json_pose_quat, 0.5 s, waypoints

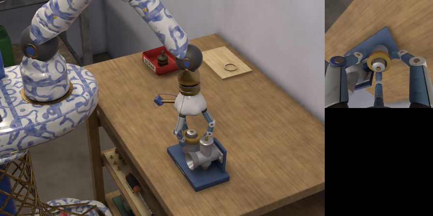R 385 -337 88, 0 -10 -100, 90 44 -4, 66, tips 0 -41 147, 35 21 147, -36 20 147. Base. Camera -232 -1397 1094, 36 72 -60, 90 -45 0
{"arm": {"position": [0.385, -0.337, 0.088], "rotation": [0.028, 0.529, 0.847, -0.041], "gripper": 0.066, "thumb": [0.000, -0.041, 0.147], "index": [0.035, 0.021, 0.147], "middle": [-0.036, 0.020, 0.147]}, "base": [0.000, 0.000, 0.000]}

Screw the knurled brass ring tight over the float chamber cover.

{"arm": {"rotation": [0.009, 0.174, 0.983, -0.050], "gripper": 0.054, "thumb": [0.000, -0.035, 0.147], "index": [0.031, 0.017, 0.147], "middle": [-0.030, 0.017, 0.147]}}
